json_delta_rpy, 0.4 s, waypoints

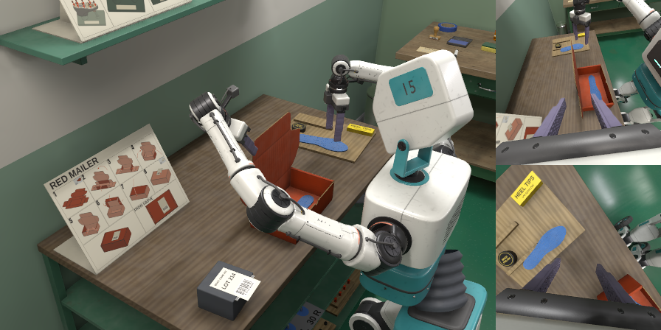R 461 -371 143, 1 1 -100, -69 72 0, 88. L 507 150 325, 2 -64 -76, -100 -3 0, 62. Base. Camera -224 1209 1106, 47 -69 -55, -83 -56 0

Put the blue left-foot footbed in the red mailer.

{"right": {"position": {"x": 33.9, "y": -88.3, "z": -15.4}, "rotation": {"roll": -0.3, "pitch": 0.2, "yaw": -27.2}}, "left": {"position": {"x": 0.1, "y": 0.0, "z": -0.1}}, "base": {"forward": -0.1, "left": 0.0, "turn_left": 0.0}}
